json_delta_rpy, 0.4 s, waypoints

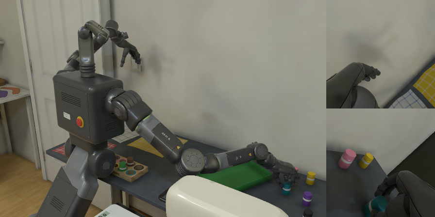R 467 -717 48, 16 -18 -97, 65 -72 25, 25, tips 16 26 124, 24 65 125, 6 67 125, -10 40 60, -21 40 55. L 419 201 445, 0 0 -100, -99 10 0, 96, tips 15 12 123, 21 -106 124, 4 -106 125, -13 -107 122, -28 -104 102. Base. Camera -760 -1121 831, 69 63 -35, 67 -74 0

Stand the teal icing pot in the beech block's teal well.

{"right": {"position": {"x": -1.8, "y": 3.5, "z": 31.8}, "grip": 0.11, "thumb": {"thumb_x": 0.3, "thumb_y": 10.3, "thumb_z": -2.8}, "index": {"index_x": -1.0, "index_y": -3.9, "index_z": -0.9}, "middle": {"middle_x": -0.1, "middle_y": -6.4, "middle_z": -2.2}, "ring": {"ring_x": 0.0, "ring_y": 0.5, "ring_z": -2.8}, "little": {"little_x": -0.1, "little_y": 1.0, "little_z": -2.3}}, "left": {"position": {"x": 0.1, "y": 0.7, "z": -0.2}, "rotation": {"roll": 0.0, "pitch": -0.1, "yaw": 0.9}}, "base": {"forward": 0.1, "left": -0.1, "turn_left": 0.0}}
